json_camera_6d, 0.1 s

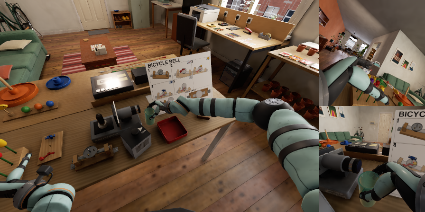R -50 39 674, -65 63 42, -27 -71 65, 48, tips 14 9 105, 18 69 105, 3 69 105. L -440 163 361, -60 -53 61, 78 -19 60, 81, tips 13 10 103, 18 -89 104, 3 -89 105. Base. Head -6 38. Camera 591, 2 -69 -72
{"right": {"position": [-0.050, 0.039, 0.674], "rotation": [-0.709, -0.315, -0.631, -0.269, -0.706, 0.655], "gripper": 0.048, "thumb": [0.014, 0.009, 0.105], "index": [0.018, 0.069, 0.105], "middle": [0.003, 0.069, 0.105]}, "left": {"position": [-0.440, 0.163, 0.361], "rotation": [0.200, -0.829, -0.522, 0.776, -0.191, 0.601], "gripper": 0.081, "thumb": [0.013, 0.010, 0.103], "index": [0.018, -0.089, 0.104], "middle": [0.003, -0.089, 0.105]}, "base": [0.000, 0.000, 0.000], "head": [-0.104, 0.663]}

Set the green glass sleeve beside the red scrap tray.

{"right": {"position": [-0.050, 0.044, 0.678], "rotation": [-0.713, -0.309, -0.630, -0.269, -0.709, 0.652], "gripper": 0.033, "thumb": [0.014, 0.017, 0.104], "index": [0.018, 0.063, 0.105], "middle": [0.003, 0.066, 0.105]}, "left": {"position": [-0.440, 0.163, 0.361], "rotation": [0.200, -0.829, -0.522, 0.776, -0.191, 0.601], "gripper": 0.081, "thumb": [0.013, 0.010, 0.103], "index": [0.018, -0.089, 0.104], "middle": [0.003, -0.089, 0.105]}, "base": [0.000, 0.000, 0.000], "head": [-0.104, 0.663]}
